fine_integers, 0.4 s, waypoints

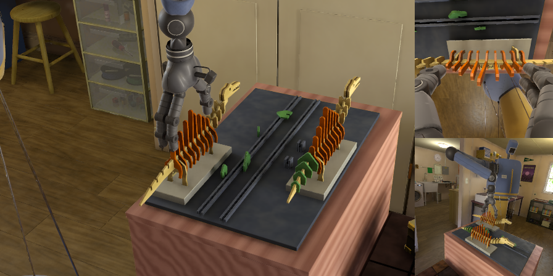R 559 -267 147, 4 3 -100, -76 -65 -5, 139, tips 0 -81 177, 15 81 178, -15 81 178. Base. Camera 283 -1552 927, 21 82 -53, 96 -27 -5
55912,-26741,14720,-28143,12904,-336,13935,0,-8120,17705,1517,8080,17784,-1517,8050,17809,0,0,0

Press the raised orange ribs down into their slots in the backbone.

55594,-27005,15583,-28125,12855,-309,14000,0,-8235,17643,1517,7957,17804,-1517,8094,17751,0,2,-3
